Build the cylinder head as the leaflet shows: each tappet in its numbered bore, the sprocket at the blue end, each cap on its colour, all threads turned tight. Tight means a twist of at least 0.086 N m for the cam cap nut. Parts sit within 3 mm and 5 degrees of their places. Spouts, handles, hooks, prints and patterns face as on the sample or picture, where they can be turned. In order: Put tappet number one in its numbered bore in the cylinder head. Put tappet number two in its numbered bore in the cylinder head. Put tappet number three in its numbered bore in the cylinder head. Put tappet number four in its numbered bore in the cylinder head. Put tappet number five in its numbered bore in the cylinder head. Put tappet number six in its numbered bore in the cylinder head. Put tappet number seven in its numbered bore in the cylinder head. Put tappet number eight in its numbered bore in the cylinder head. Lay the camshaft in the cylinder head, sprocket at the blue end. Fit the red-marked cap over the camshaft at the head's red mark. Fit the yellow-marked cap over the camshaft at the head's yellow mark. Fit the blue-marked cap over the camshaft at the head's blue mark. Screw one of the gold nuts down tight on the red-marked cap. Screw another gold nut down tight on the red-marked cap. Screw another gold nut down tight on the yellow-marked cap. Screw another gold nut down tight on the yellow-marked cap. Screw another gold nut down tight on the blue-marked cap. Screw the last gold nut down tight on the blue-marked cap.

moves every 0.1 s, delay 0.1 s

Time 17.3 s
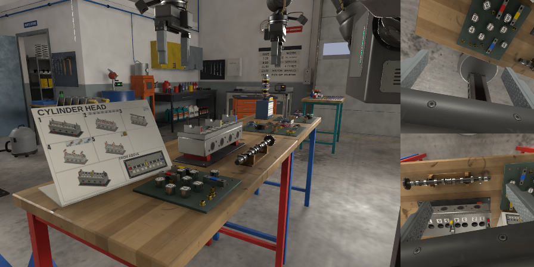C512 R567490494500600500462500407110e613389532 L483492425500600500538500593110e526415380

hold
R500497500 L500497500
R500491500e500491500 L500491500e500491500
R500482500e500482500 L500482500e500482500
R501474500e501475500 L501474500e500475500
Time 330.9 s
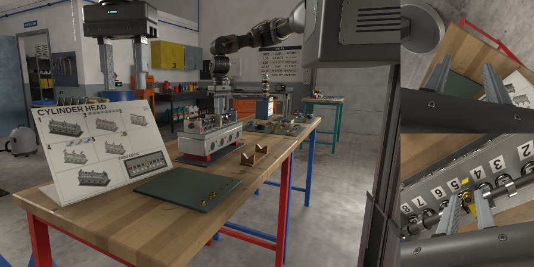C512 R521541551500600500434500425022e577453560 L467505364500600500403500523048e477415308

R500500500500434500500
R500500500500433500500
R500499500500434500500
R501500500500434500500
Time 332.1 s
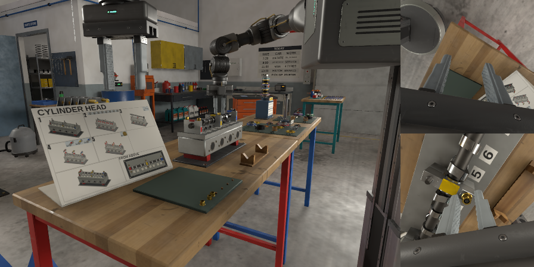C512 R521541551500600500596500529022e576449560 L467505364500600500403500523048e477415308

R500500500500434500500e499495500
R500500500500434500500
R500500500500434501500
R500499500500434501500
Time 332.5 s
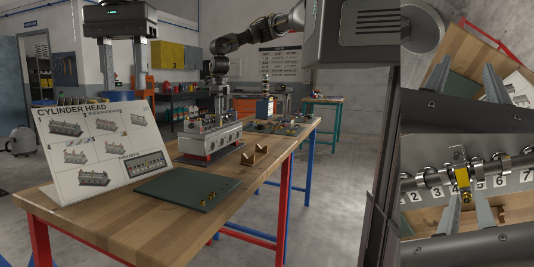C512 R521542550500600500539500592022e575448560 L467505364500600500403500523048e477415308

R500500500500434500500e500494501
R500500500500433500500
R500500500500433500500
R500499500500434500500
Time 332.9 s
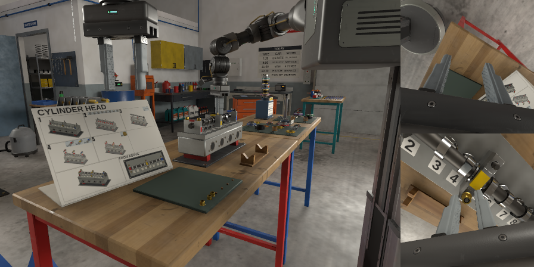C512 R521542551500600500455500589022e575446560 L467505364500600500403500523048e477415308

R501500500500438500500e499494500
R500500500500458500500
R500500500500480500500
hold
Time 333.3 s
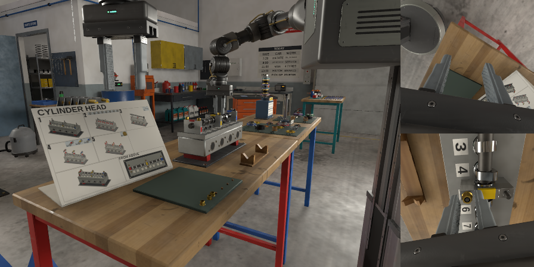C512 R521541551500600500405500532022e574444560 L467505364500600500403500523048e477415308

hold
hold
R500499500500500500478
hold
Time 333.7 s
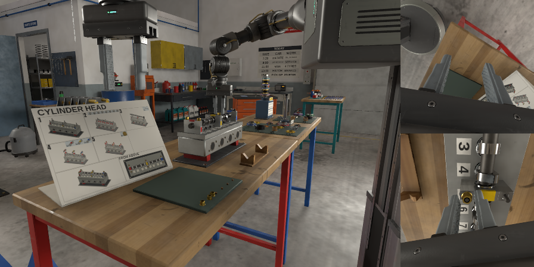C512 R521542551500600500404500528022e574444560 L467505364500600500403500523048e477415308

hold
hold
R500500500500514500500
R500500500500537500500
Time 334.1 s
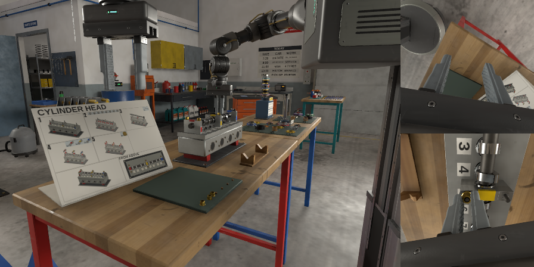C512 R521541551500600500404500529012e574444560 L467505364500600500403500523048e477415308

R500500500500556500500
R500500500500564500500e503503501
R500500500500567500500
R500500500500566500500
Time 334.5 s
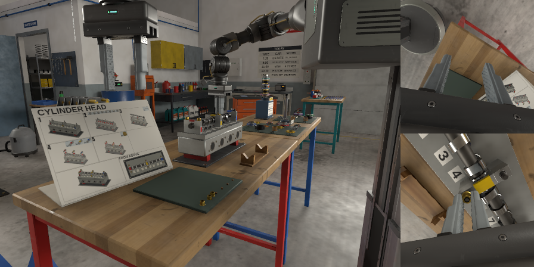C512 R521541550500600500447500585012e575446560 L467505364500600500403500523048e477415308

R499500500500566500500
R499500500500566500500e501502501
R499500501500567500500
R499500501500566500500
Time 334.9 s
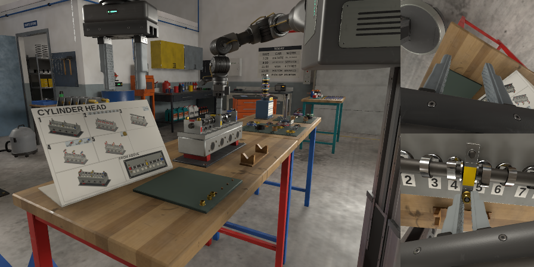C512 R521542550500600500531500595012e576448560 L467505364500600500403500523048e477415308

R499500501500567500500
R500500501500566500500
R500500502500566500500e501501501
R500500502500566500500
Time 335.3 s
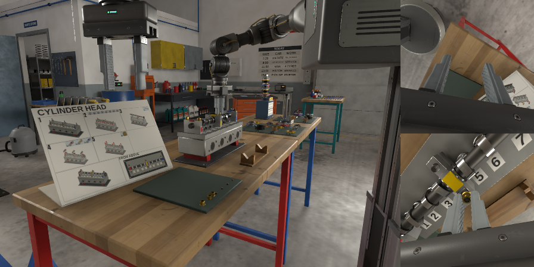C512 R521542550500600500593500537012e576449560 L467505364500600500403500523048e477415308

R500500502500566499500
R500500502500566499500
R500500502500566499500
R501500502501566500500e500502501
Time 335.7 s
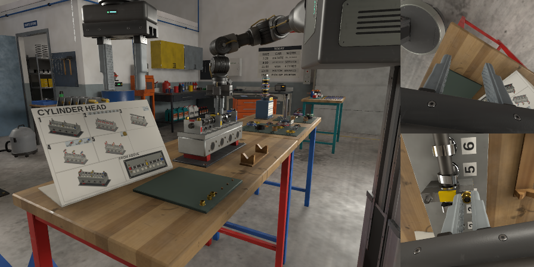C512 R521542550500600499588500453012e576451560 L467505364500600500403500523048e477415308

R501500502501566500500
R501500501500567500500
R501500501500567500500
R501500501500567499500e499503500
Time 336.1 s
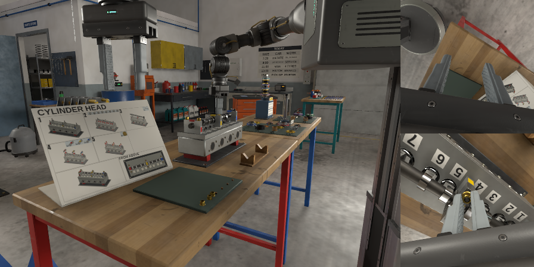C512 R521542550499600500520500402012e577452560 L467505364500600500403500523048e477415308

R502500501500566499500
R502500501500567500500
R501500500500553500500
R501500500500530500500e500499499
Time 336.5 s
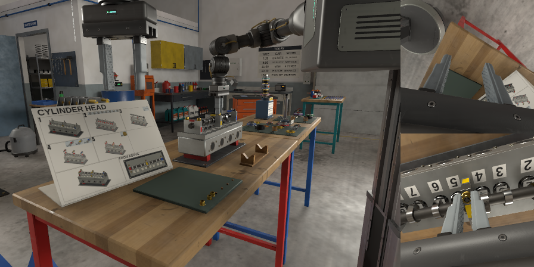C512 R521542550500600500439500421012e577453560 L467505364500600500403500523048e478416308

R501500500500510500500
hold
hold
R501500500500500500510
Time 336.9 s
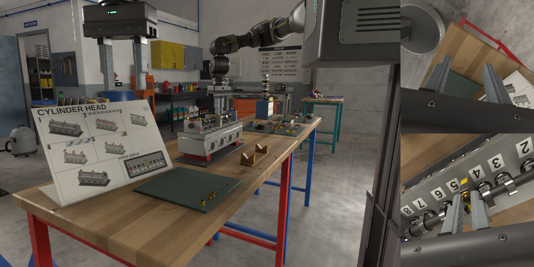C512 R521542551500600500427500432012e577453560 L467505364500600500403500523048e477415308

hold
hold
hold
R500500500500496500500
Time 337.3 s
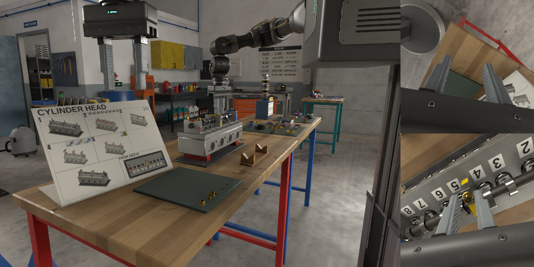C512 R521542551500600500427500432022e577453560 L467505364500600500403500523048e477415308

R500500500500476500500
R500500500500453500500
R500500500500437500500
R500500499500434500500e499494500
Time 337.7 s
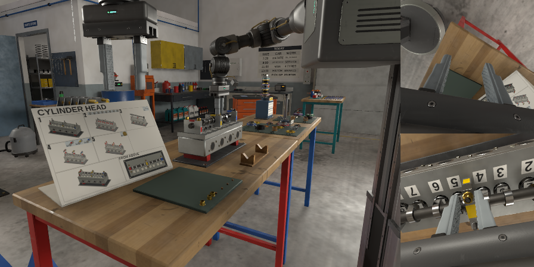C512 R521542551500600500458500409022e577453560 L467505364500600500403500523048e477415308

R500500499500433500500
R500499500500434500500
R500499500500434500500
R500500500500433500500
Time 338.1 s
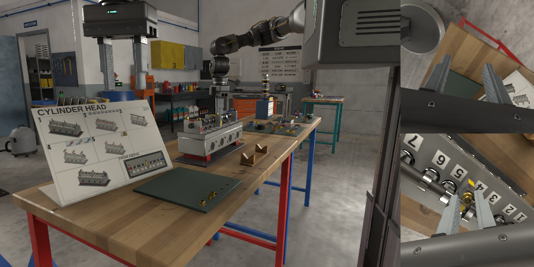C512 R521542551500600500542500409022e577452560 L467505364500600500403500523048e477415308

R500500500501434500500e497494500
R500500500501434500500
R500499499500433501500
R500500499500434500500
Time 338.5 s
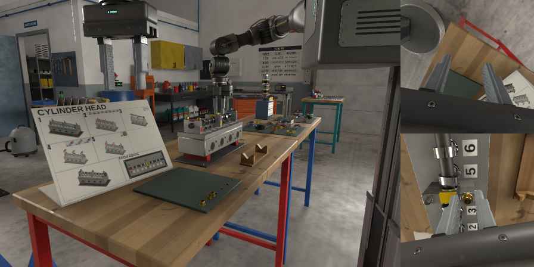C512 R521542551500600500597500474022e576450560 L467505364500600500403500523048e477415308

R500500500500433500500
R500500500500433500500e498496500
R500500500500434500500
R500499500500433501500
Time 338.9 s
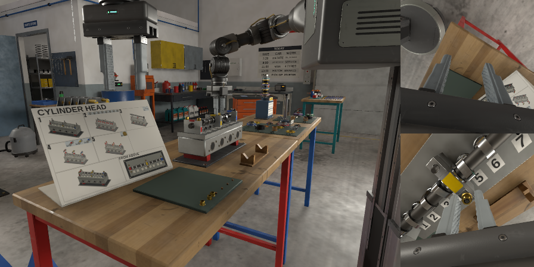C512 R521542550500600500582500558022e576449560 L467505364500600500403500523048e477415308

R500500500500434500500e498494500
R501499500500435500500
R500500500500434500500
R500500500500434501500
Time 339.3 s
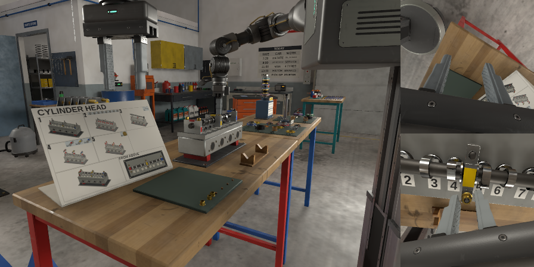C512 R521542550500600500508500600022e575447560 L467505364500600500403500523048e477415308

R500500500500434501500e499495499
R501500500500433500500
R500500500500434500500
R500499500500437500500
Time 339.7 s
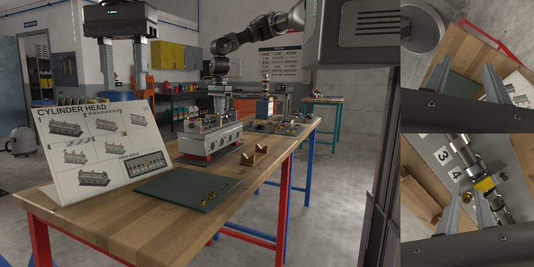C512 R521542550500600500429500570022e575446560 L467505364500600500403500523048e477415308

R500499500500459500500
R500500500500481500500
hold
hold
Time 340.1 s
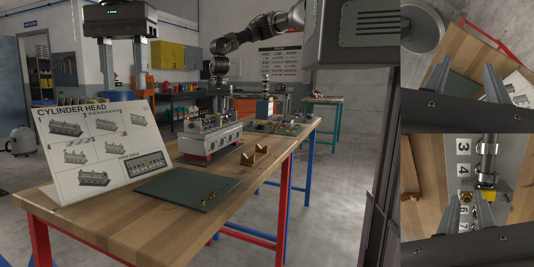C512 R521542551500600500404500529022e574445560 L467505364500600500403500523048e477415308

hold
R500499500500500500478
hold
hold
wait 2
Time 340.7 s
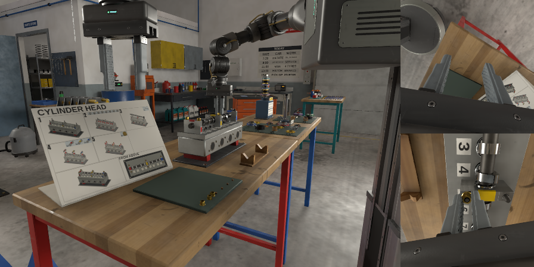C512 R521542551500600499404500529012e574445560 L467505364500600500403500523048e477415308

hold
R500500500500513500500
R500500500500535500500e500499500
R500500500500554500500
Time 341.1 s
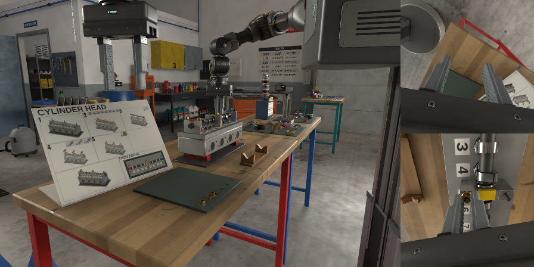C512 R521542551500600499408500538012e574445560 L467505364500600500403500523048e477415308

R500500500500562500500
R500500500500563500500
R500500500500563500500
R500500500500563500500
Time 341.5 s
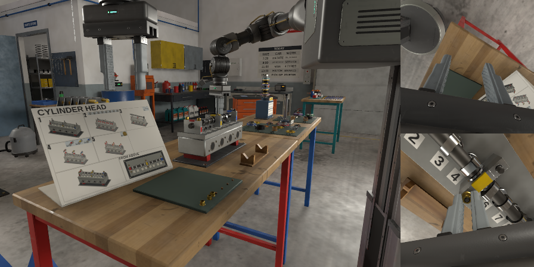C512 R521542550500600500463500593012e575446560 L467505364500600500403500523048e477415308

R500500500500563500500e500502500 Le501500500
R500500501500564500500
R500500501500564499500
R500500501500564499500
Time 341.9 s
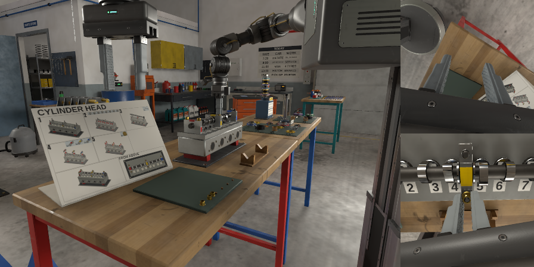C512 R521542550500600500543500590012e576448560 L467505364500600500403500523048e477415308

R500500501500563500500
R500500501500563500500e501501501
R500500501500564500500
R500500502500563500500
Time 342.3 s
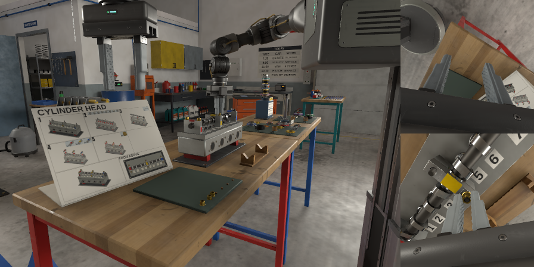C512 R521542550500600499596500528012e576450560 L467505364500600500403500523048e477415308

R500500502500563499500
R500500502500564499500
R501500502500563499500e501503500
R501500501501563500500
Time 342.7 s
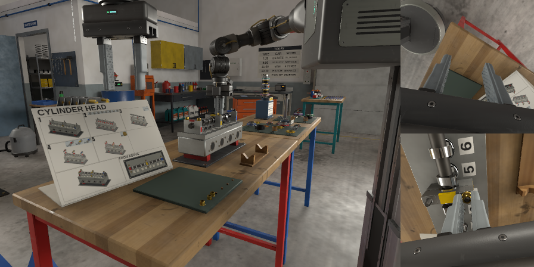C512 R521542550500600499585500447012e576451560 L467505364500600500403500523048e477415308

R501500501500563500500
R501500501500564499500e499502500
R501500501500563499500
R501500501500558499500
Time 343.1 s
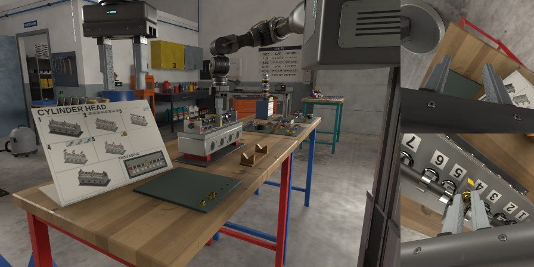C512 R521542550500600500519500402012e577452560 L467505364500600500403500523048e477415308

R501500501500550500500
R501500501500539500500
R501500500500530500500
R501500500500521500500e500498500
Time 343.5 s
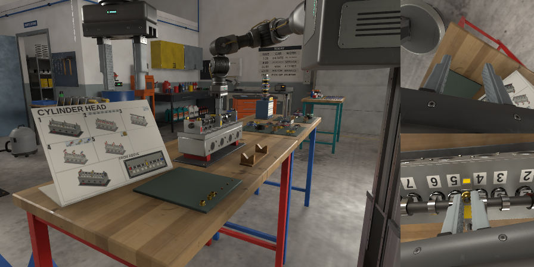C512 R521542550500600500458500409012e577453560 L467505364500600500403500523048e477415308

hold
hold
hold
hold
R501500501500501500517
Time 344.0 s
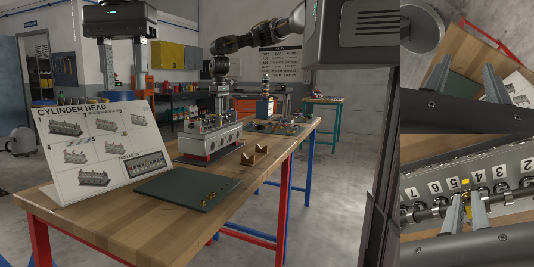C512 R521542550500600500447500415013e577453560 L467505364500600500403500523048e477415308

hold
hold
hold
hold
hold
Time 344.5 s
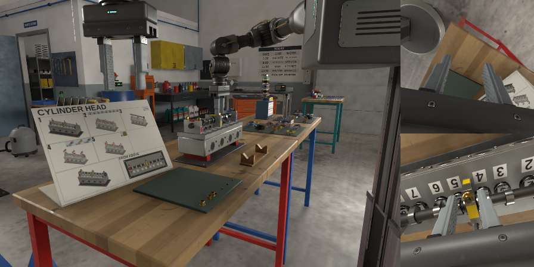C512 R521542551500600500446500416030e577453560 L467505364500600500403500523048e477415308

R499499499
R500491499500498500500
R500483498500497500500e500486501
R500480495500496500500e499482500 Le500499500
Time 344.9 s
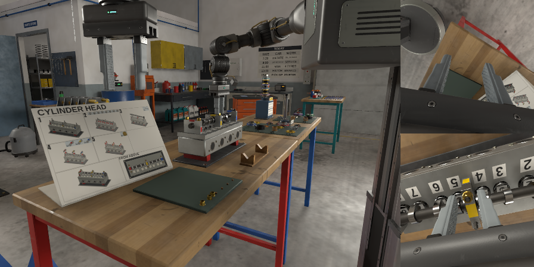C512 R521540550500600500447500415030e577453560 L467505364500600500403500523048e477415308

R499484489500495500500e496481499
R498490475500490500500e490485497 Le501499500
R496493461500486500500e483487495
R494500448500482499500e475495494
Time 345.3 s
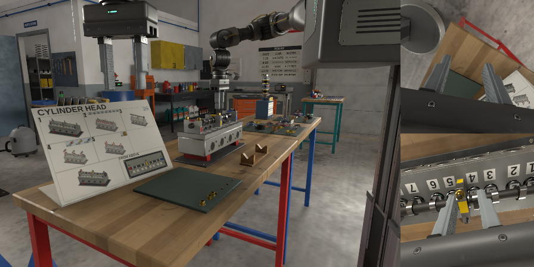C512 R520535544499600500455500411030e576446560 L467505364500600500403500523048e477415308

R494506443500481499500e469499492
R494512441500480500500e463505488
R494515440499479500500e458506484
R494517441499479500500e456509482
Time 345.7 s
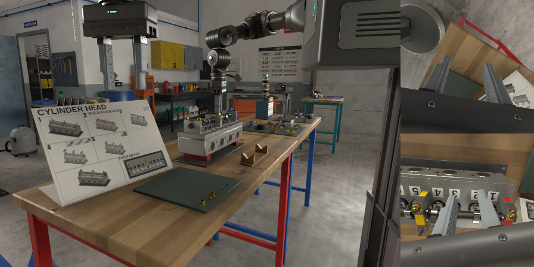C512 R518537523500600501479500402030e565445557 L467505364500600500403500523048e478415308

R495519441499479500500e453512477
R495520442500480500500e452514473 Le500500500
R494520442500480500500
R494520441500479500500
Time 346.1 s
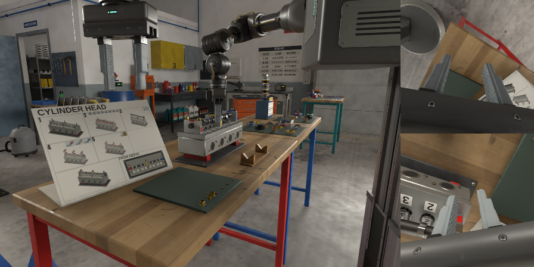C512 R516544501500600500507500400030e547449549 L467505364500600500403500523048e477415308

R494520442499479500500
R495521442499479500500
R494521443500480500500e457520452
R495521444500480500500e461519450
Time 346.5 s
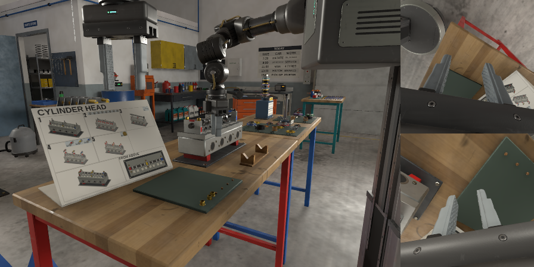C512 R513553478500600500534500406030e528457534 L467505364500600500403500523048e477415308

R494522444500480501500e465519447
R495524443499480500500
R494524444500479500500
R495525445500479500500
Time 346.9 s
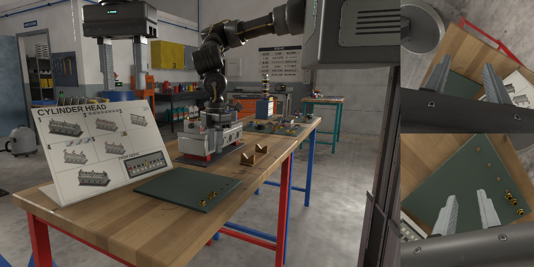C512 R511561457501600500557500418030e514465514 L467505364500600500403500523048e477415308

R495527446500479501500
R495529451499481501500
R495529457499483501500
R497525470500487500500
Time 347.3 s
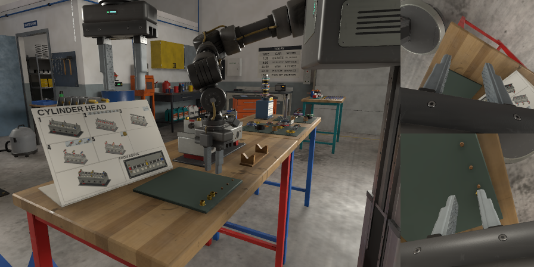C512 R509572437500600500577500436030e508474493 L467505364500600500403500523048e477415308

R499520483500490500500
R500511494
hold
hold
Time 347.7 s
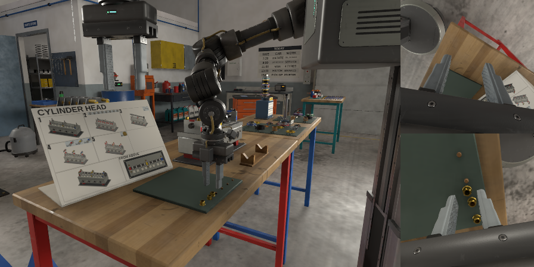C512 R508579430500600500584500446030e507480484 L467505364500600500403500523048e477415308

R500500500
hold
hold
R500506500500499500500
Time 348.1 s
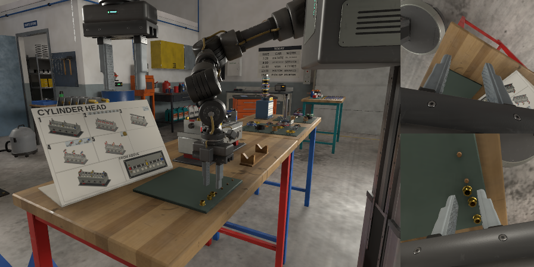C512 R508579430500600500584500446030e507481484 L467505364500600500403500523048e477415308

R501512500500498500500
R501514500
R500511500
R499508500
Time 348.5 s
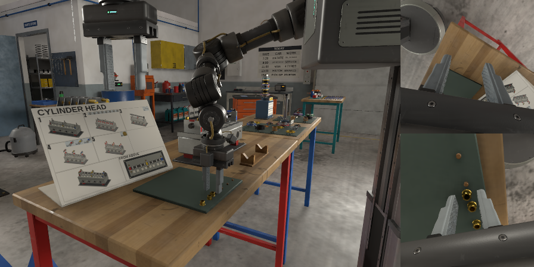C512 R508583430500600500585500447030e508483484 L467505364500600500403500523048e477415308

R500506500
hold
R501501500
hold
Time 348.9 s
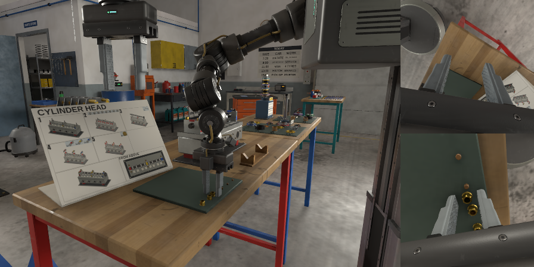C512 R508585430500600500585500447030e509485483 L467505364500600500403500523048e477415308

hold
R500500500500500500470
hold
hold
hold
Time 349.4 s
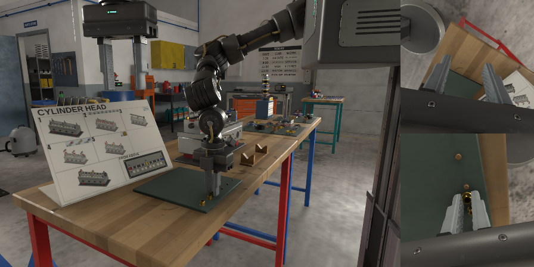C512 R508585430500600500585500447012e509485483 L467505364500600500403500523048e477415308

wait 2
R500496501500499500500
R500490501500497500500
R500482508500492500500
R500476519500486500500
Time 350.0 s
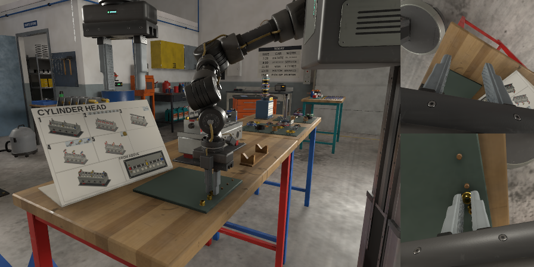C512 R508583430500600500586500448012e509484484 L467505364500600500403500523048e477415308

R500473533500478500500
R500472544500473500500
R500474551500469500500
R500475555500468500500
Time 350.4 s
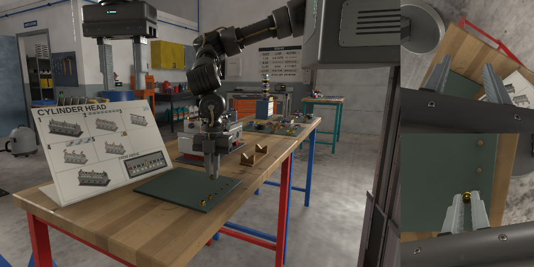C512 R508574441500600500596500472012e508474494 L467505364500600500403500523048e477415308

R501476555500468500500e514466548
R501476555501468500500
R500476554501468500500
R500476555500468500500
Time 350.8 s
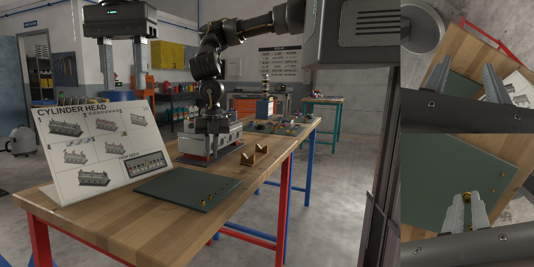C512 R508564462500600500599500513012e513462513 L467505364500600500403500523048e477415308

R500476555500468500500
R500476555500468500500
R500476555501468500500
R500476555500468500500e539482537
